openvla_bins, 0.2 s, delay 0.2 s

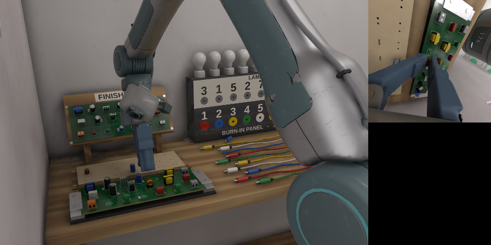R -86 102 795, 13 99 1, 30 -3 -95, 8. Base. Camera 398, -3 -95 -32

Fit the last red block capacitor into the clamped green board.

128 132 129 128 128 128 15 128 128 128
